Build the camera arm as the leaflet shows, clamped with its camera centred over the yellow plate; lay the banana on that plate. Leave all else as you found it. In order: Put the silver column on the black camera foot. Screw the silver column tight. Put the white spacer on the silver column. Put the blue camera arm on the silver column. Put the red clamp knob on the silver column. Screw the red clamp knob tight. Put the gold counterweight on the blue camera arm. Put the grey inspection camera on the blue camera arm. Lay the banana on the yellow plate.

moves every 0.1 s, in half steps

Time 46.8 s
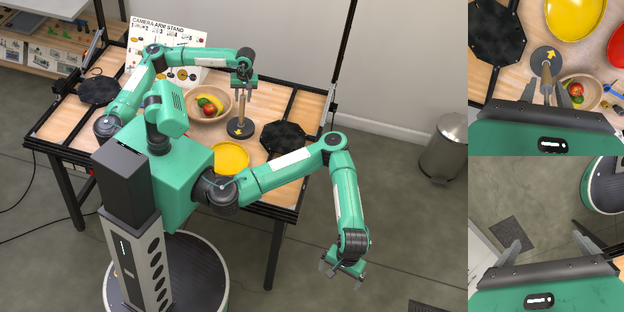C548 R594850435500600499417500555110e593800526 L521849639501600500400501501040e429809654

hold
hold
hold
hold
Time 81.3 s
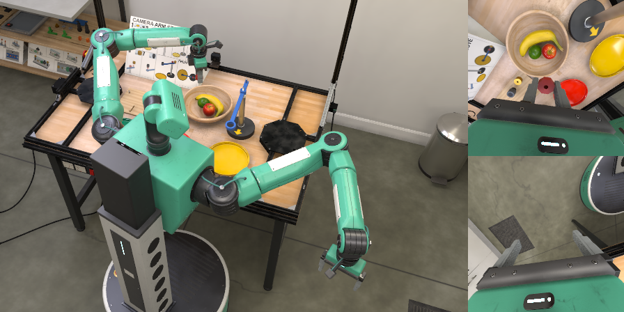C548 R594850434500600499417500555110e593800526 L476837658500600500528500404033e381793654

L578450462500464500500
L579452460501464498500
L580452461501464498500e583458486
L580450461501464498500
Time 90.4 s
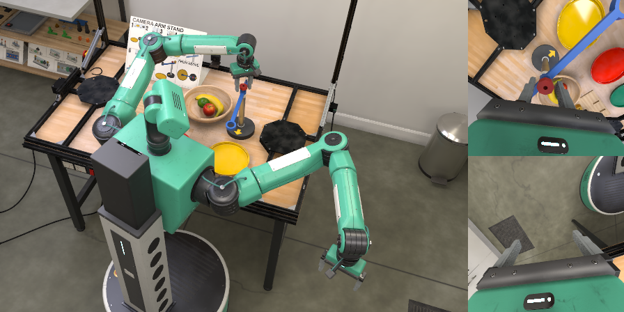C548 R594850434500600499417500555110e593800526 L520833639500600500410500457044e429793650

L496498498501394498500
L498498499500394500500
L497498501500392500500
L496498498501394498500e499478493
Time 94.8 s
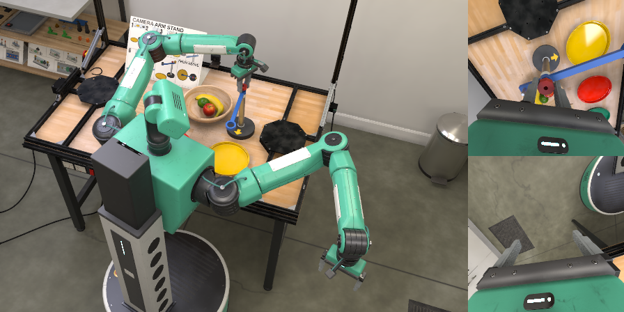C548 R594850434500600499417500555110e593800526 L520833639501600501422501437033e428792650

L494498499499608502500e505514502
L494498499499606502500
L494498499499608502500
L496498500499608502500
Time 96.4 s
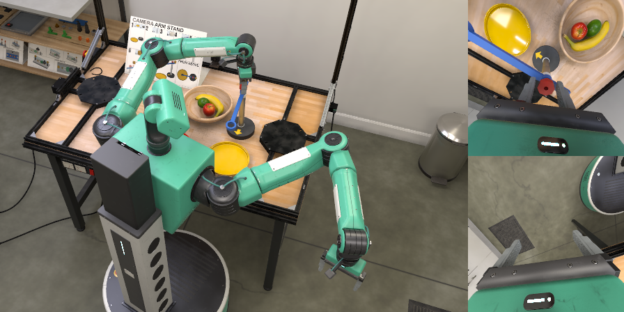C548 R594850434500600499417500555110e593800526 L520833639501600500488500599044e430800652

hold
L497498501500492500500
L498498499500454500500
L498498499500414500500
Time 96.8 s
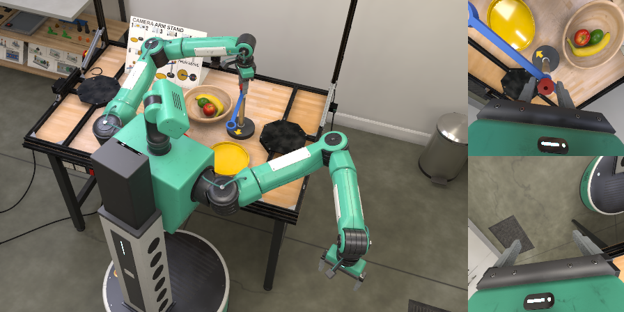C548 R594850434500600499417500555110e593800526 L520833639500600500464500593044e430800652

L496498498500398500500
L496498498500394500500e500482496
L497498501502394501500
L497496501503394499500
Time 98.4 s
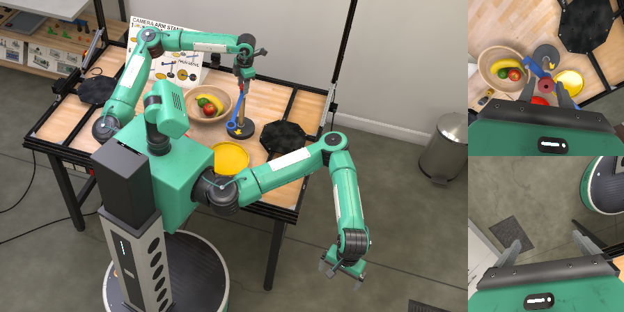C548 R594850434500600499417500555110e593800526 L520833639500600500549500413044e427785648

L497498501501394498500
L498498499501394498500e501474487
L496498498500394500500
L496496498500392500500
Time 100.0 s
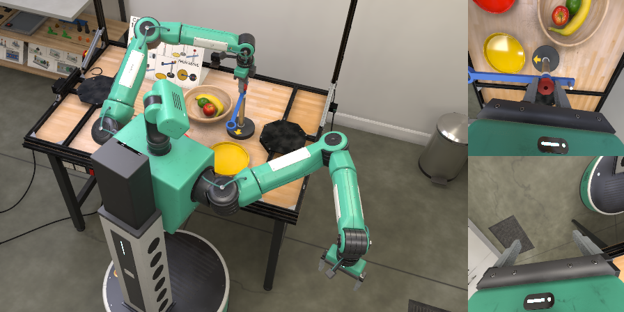C548 R594850435500600499417500555110e593800526 L520833639500600501539499592033e427768639

hold
L496498498500508500500
L496498498500546500500
L496498498500586500500
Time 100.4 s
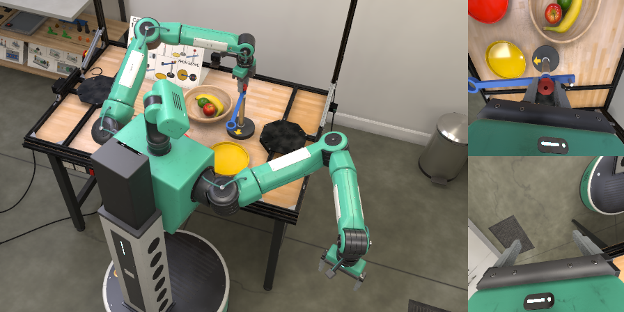C548 R594850434500600499417500555110e593800526 L520833639501600501560499580033e427770640

L496498498500604500500
L497498497499606502500
L497498497499608502500
L495498496499608502500
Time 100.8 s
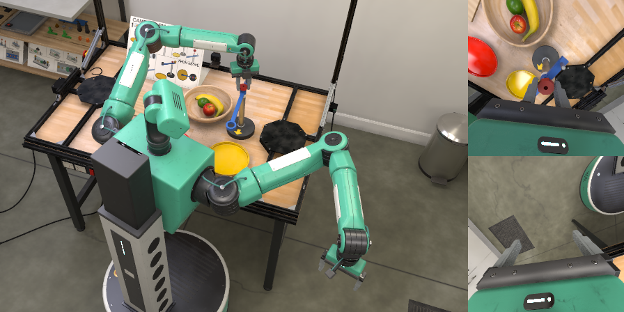C548 R594850435500600499417500555110e593800526 L520833639501600501599499512033e426776644

L495498496499608502500
L495498498499608502500e504524511
L495498498499608502500
L493498497499610502500
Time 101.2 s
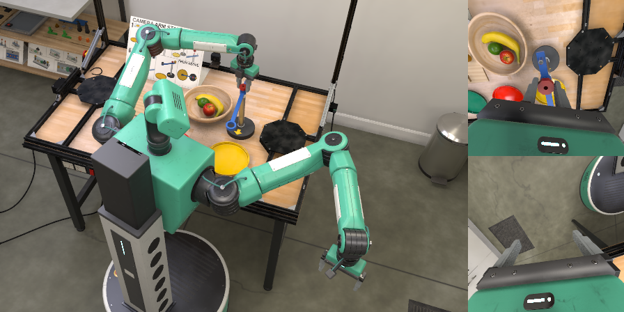C548 R594850434500600499417500555110e593800526 L521833639501600501576500435033e427782647

L493498497499608502500
L493498497499608502500
L493498497499608502500
L495498498501608503500e509518504
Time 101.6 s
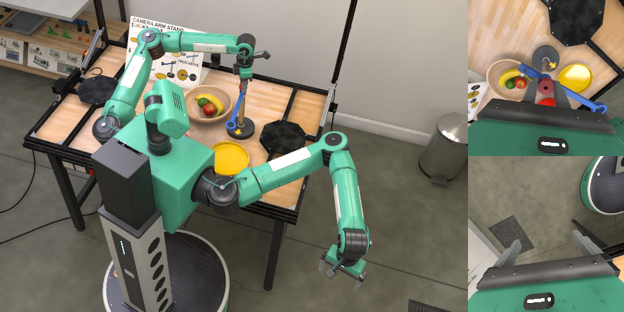C548 R594850434500600499417500555110e593800526 L520833639501600500504500400033e427788649

L495498498501608503500
L494498499501606503500
L494498499499608502500
L494498499499606502500
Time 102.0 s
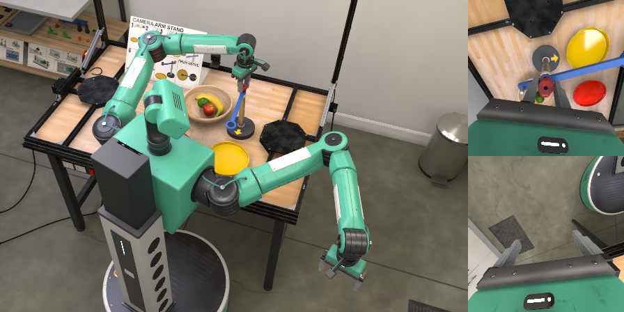C548 R594850434500600499417500555110e593800526 L520833639501600500437501422032e428792650

L494498499500608500500e505514502
L494498499499608502500
L493498501499606502500
L493498501499606502500
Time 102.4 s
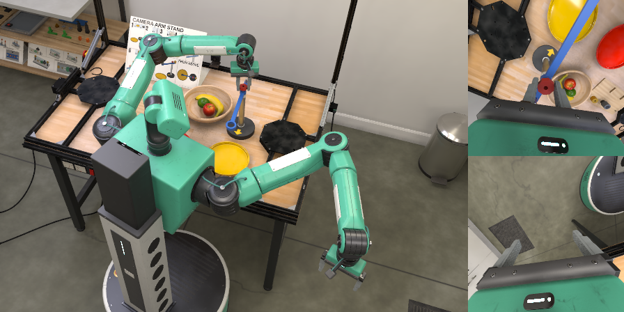C548 R594850434500600499417500555110e593800526 L520833638501600500400501503032e429795651

L493498501499606502500
L496498500499608502500
L496498500501608503500e509510500
L496498500502608501500
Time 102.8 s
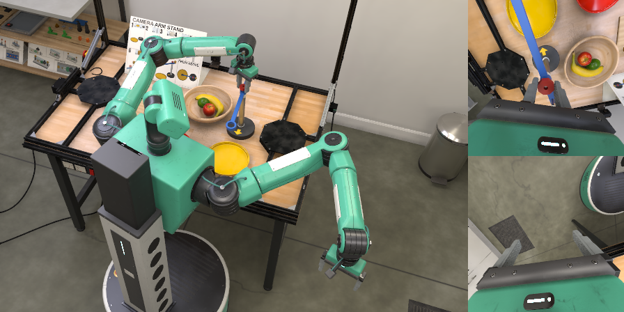C548 R594850435500600499417500555110e593800526 L520833638501600500435500576032e429798652

L496498500500606500500
L496498500500600500500
L496498498502562501500
hold
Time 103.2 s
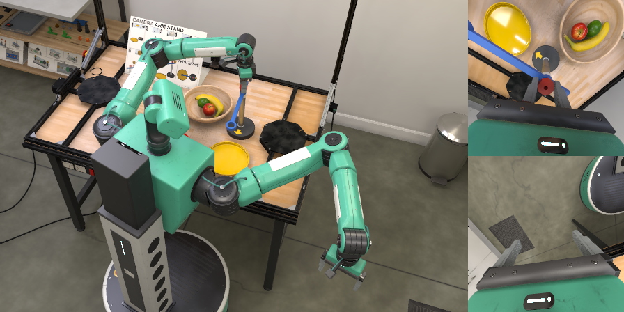C548 R594850435500600499417500555110e593800526 L520833639501600500487500599032e430801652

L496496498500502500500
hold
L496496498500500500511
hold
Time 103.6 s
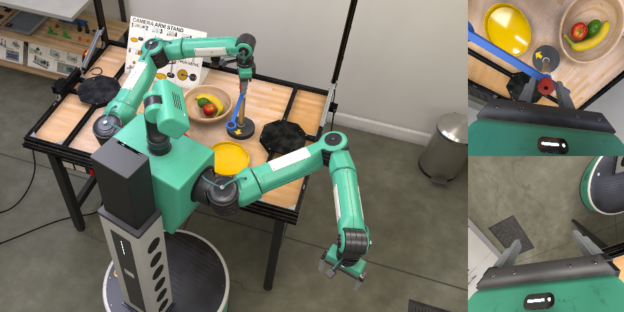C548 R594850434500600499417500555110e593800526 L520833639501600500488500599043e430801652

hold
hold
L497500501500492500500
L497500501500454500500
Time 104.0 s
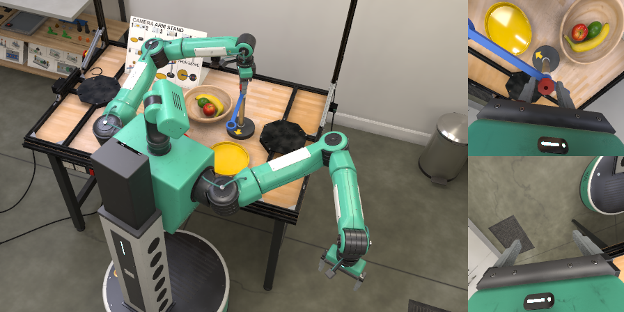C548 R594850434500600499417500555110e593800526 L520833639500600500480500598043e430801652

L498498499502414501500
L498498499502396501500e500482496
L496498498501396498500
L496498500501394498500
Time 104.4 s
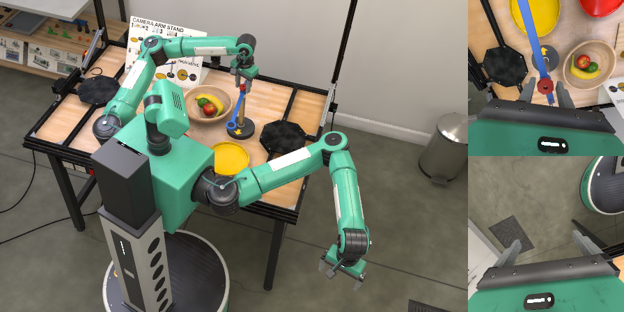C548 R594850434500600499417500555110e593800526 L520833639500600501417500556043e430798651

L498498499501394498500
L498498499500392500500
L496498498500394500500
L496498498501392498500e498482495
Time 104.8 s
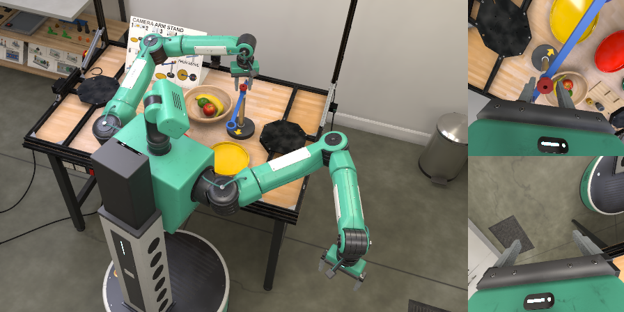C548 R594850434500600499417500555110e593800526 L520833639500600501403500477043e429795651

L496498498501394498500
L498498499501394498500
L497498501501392498500
L498498499500392500500
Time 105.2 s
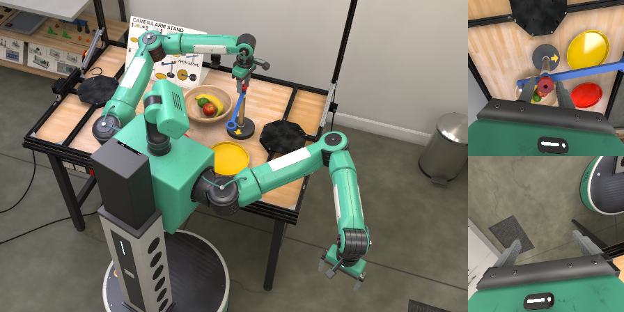C548 R594850434500600499417500555110e593800526 L520833639500600501451501413043e428791650

L496498498500396500500e499480493
L496498498501394498500
L496498500501394498500
L497498501500394500500
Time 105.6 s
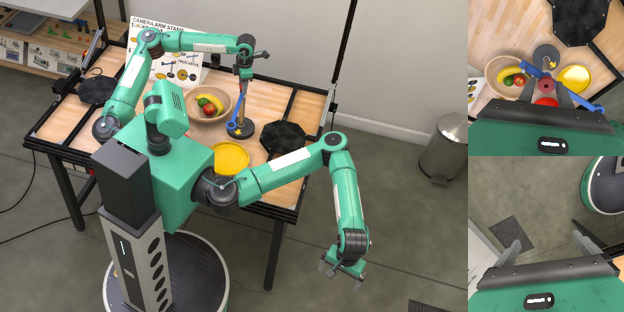C548 R594850434500600499417500555110e593800526 L520833639500600501531500405043e427787649

L498496499500392500500
L498498499501394498500
L496498498501394498500e500474489
L496498500500394500500
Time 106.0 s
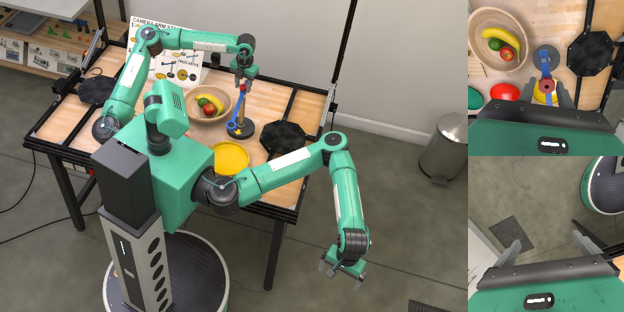C548 R594850434500600499417500555110e593800526 L520833639500600500591500457043e427782647

L496496498500392500500
L498498499500394500500
L498498499500394500500
L497498501500394500500
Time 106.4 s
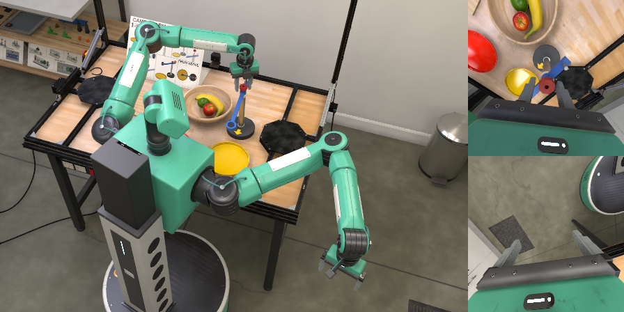C548 R594850434500600499417500555110e593800526 L520833639500600500593500538043e427777644

L496498500502394501500e504470480
L496498498500392500500
L499496497501400498500
L497498501501440498500
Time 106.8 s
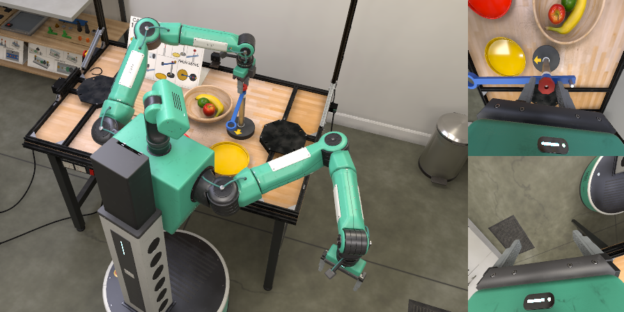C548 R594850434500600499417500555110e593800526 L520833638501600501542499591043e427770640

L496498500500480500500
L496498500
L498498499500502500460
L498498499500502500460
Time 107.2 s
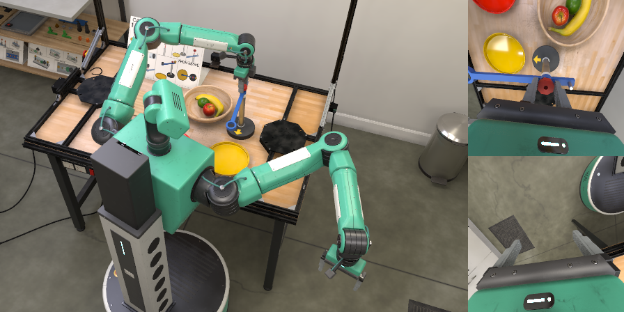C548 R594850435500600499417500555110e593800526 L520833639500600500539499592033e427769640

L496498498500500500467
hold
L496498498500508500500
L496498498500546500500
L496498498500586500500
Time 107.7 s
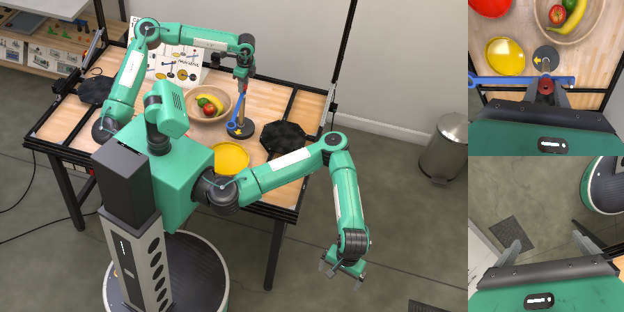C548 R594850434500600499417500555110e593800526 L520833639500600501552499585032e426771640

L497498497500604500500
L497498497500608500500
L497498497500608500500
L495498496499610502500e505526513
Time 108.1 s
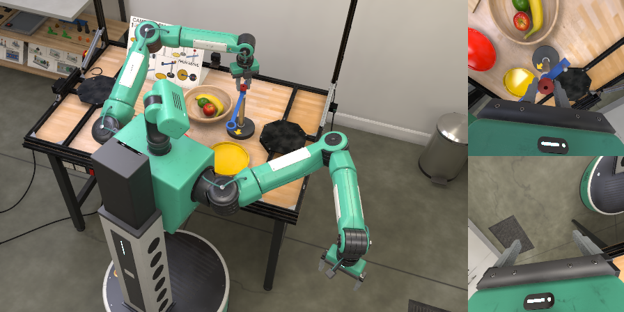C548 R594850435500600499417500555110e593800526 L520833639501600501598499522032e426777644

L495498496499608502500
L495498498499608502500
L495498498499608502500
L495498498499608502500
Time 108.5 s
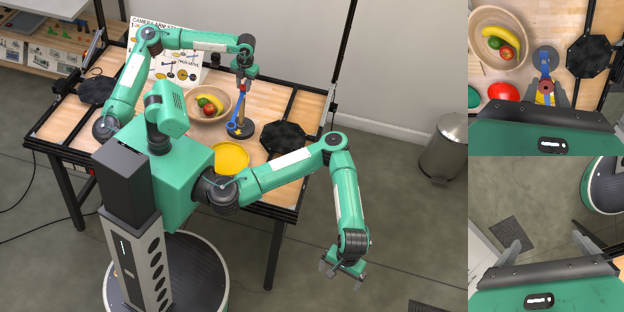C548 R594850434500600499417500555110e593800526 L520833639501600501588500452032e427783647

L493498497499608502500
L493498497499608502500e507520505
L493498497499610502500e509518504
L495498498501608503500e511522505
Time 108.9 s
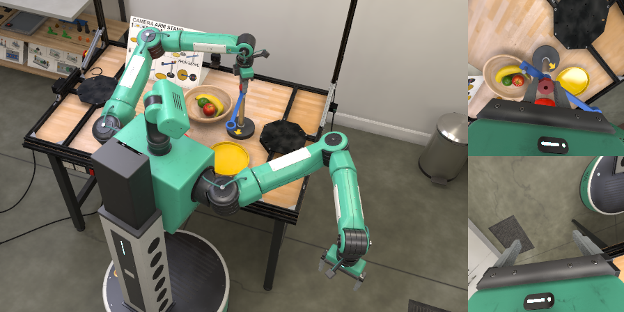C548 R594850434500600499417500555110e593800526 L520833639501600501514500401032e427787649

L494498499501608503500
L494498499499610502500
L494498499499608502500
L494498499499608502500
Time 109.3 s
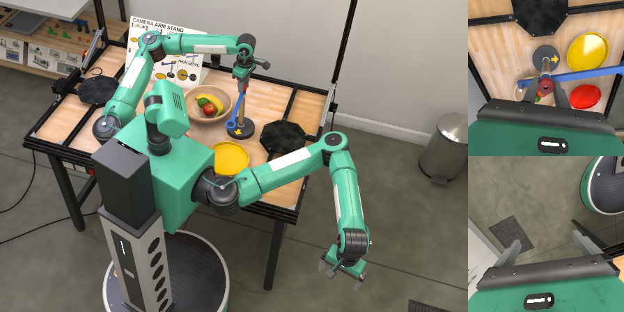C548 R594850434500600499417500555110e593800526 L520833639501600501437501423032e428792650

L494498499499606502500e505514502
L494498499499608502500
L494498499499610502500
L494498499499606502500
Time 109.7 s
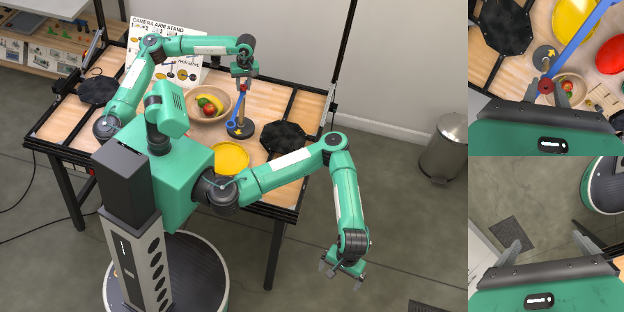C548 R594850434500600499417500555110e593800526 L520833638501600501400501494032e429795651

L495498502499606502500
L495498502499608502500
L496498500501608503500e507508499
L496498500502608501500
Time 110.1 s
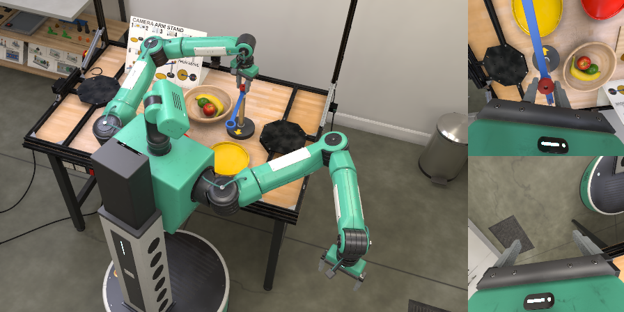C548 R594850434500600499417500555110e593800526 L520833638501600500428500569032e429799652

L496498500500606500500
L497496501502598501500
L496496498502562501500
hold
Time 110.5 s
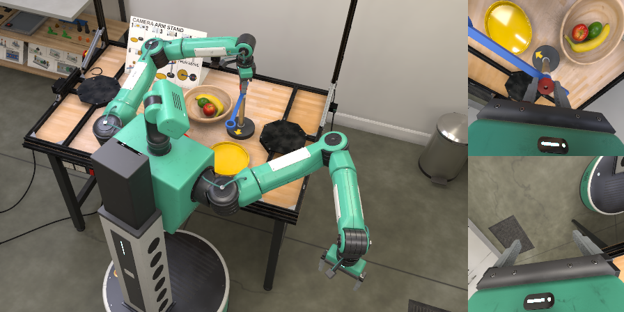C548 R594850435500600499417500555110e593800526 L520833639501600500486500599032e430801652

L498496499500504500500
hold
hold
L496496498500500500511
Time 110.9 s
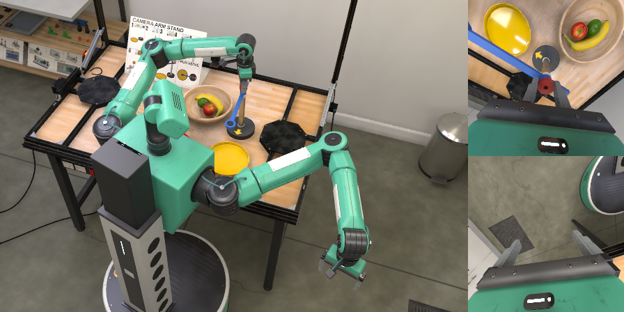C548 R594850435500600499417500555110e593800526 L520833639501600500488500599032e430801652

hold
hold
hold
L497500501500492500500
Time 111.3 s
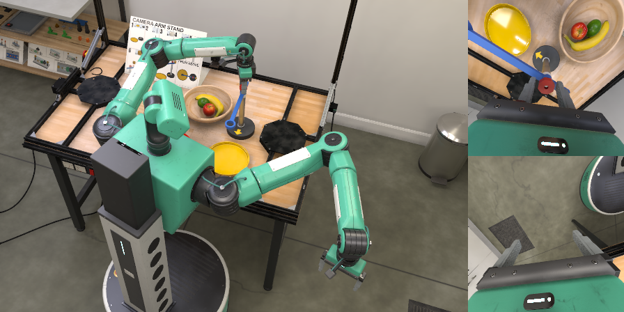C548 R594850434500600499417500555110e593800526 L520833639501600500487500599043e430801652

L497500501500454500500
L498498499502414501500e496470494
L496498498502396501500e493456491
L496496498501392498500
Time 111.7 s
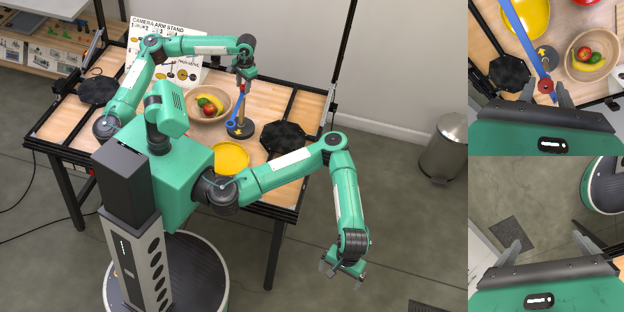C548 R594850434500600499417500555110e593800526 L520833638500600501429499571043e429795651

L496498500501394498500
L497500501500394500500e498482495
L498498499500392500500
L499496497501394498500
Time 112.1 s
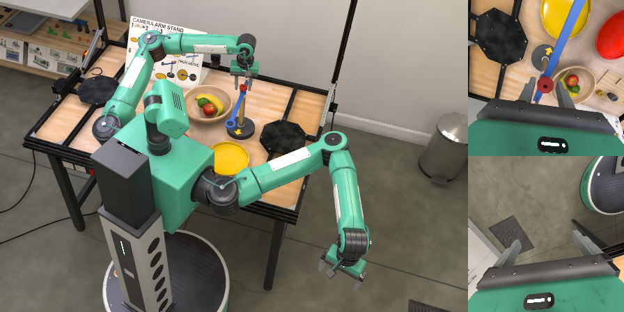C548 R594850435500600499417500555110e593800526 L520833639500600501400500507043e428791650

L496498498501394498500
L496498500501392498500
L497498501501394498500e497478492
L498498499500394500500
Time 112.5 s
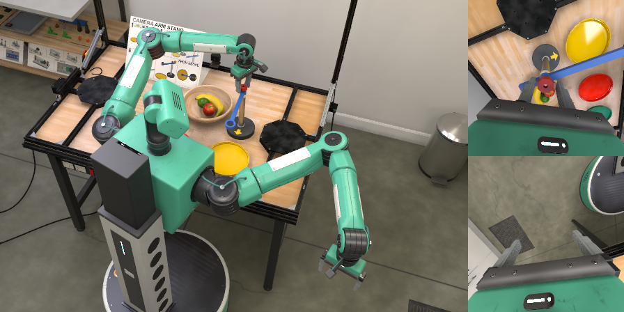C548 R594850435500600499417500555110e593800526 L520833639500600501435501424043e427787649

L496498498500394500500
L496500498501394498500
L496498500501394498500e500478491
L498496499501394498500
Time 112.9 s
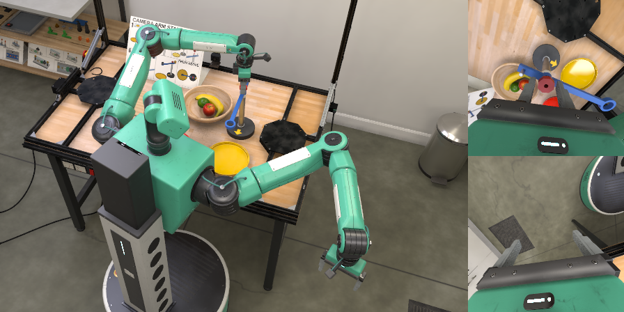C548 R594850435500600499417500555110e593800526 L520833639500600501511501401043e427782647

L498496499500394500500
L498498499500394500500
L496498500500392500500
L496498500501394498500
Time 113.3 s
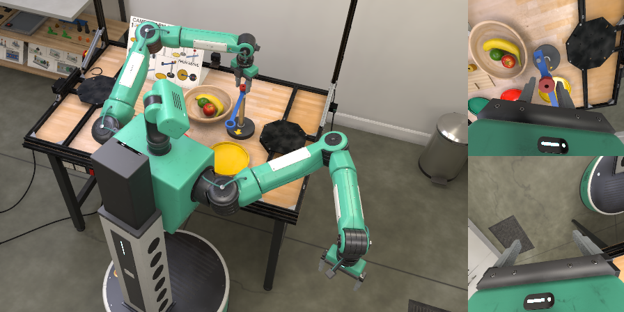C548 R594850434500600499417500555110e593800526 L520833639500600500580500441043e427777644

L496498498501394498500
L498498499500394500500
L498498499500394500500
L498498499502394501500
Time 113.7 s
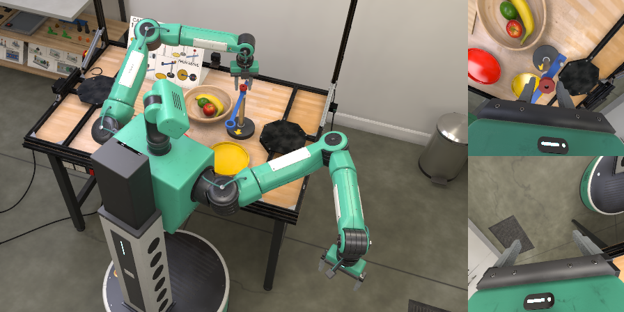C548 R594850434500600499417500555110e593800526 L520833639500600500598499518043e426772642

L496498498500392500500
L496496498501394498500
L496498500500394500500e508466473
L498498499500402500500
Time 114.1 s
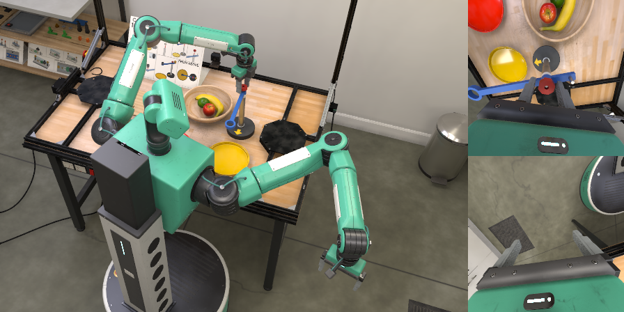C548 R594850435500600499417500555110e593800526 L520833639500600500554500584043e427765637

L498496499500438500500e510478478
hold
hold
L497500501500500500492
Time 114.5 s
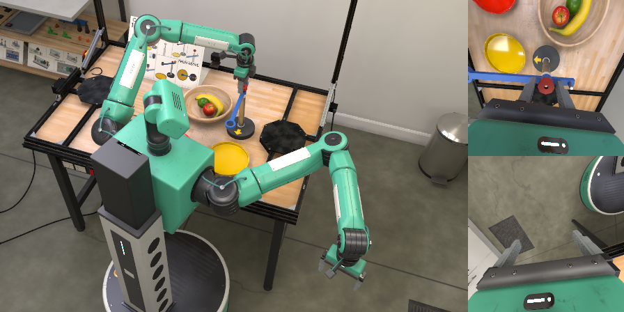C548 R594850435500600499417500555110e593800526 L520833639500600500539500592043e428762634

L498498499
L497498497501500498492
L496498498
L496498498500502500492
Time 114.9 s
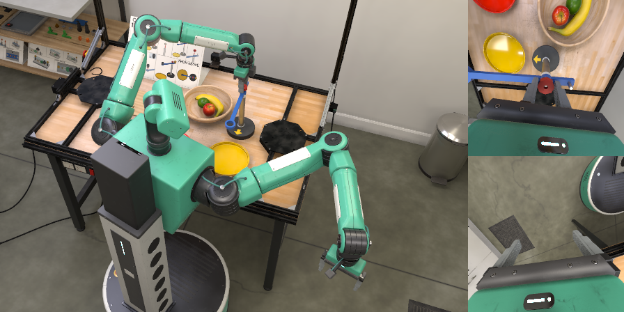C548 R594850435500600499417500555110e593800526 L520833639501600500539499592033e428762634

hold
L496500498500500500500
L496504498
L496508498500508500500
L496510498500546500500
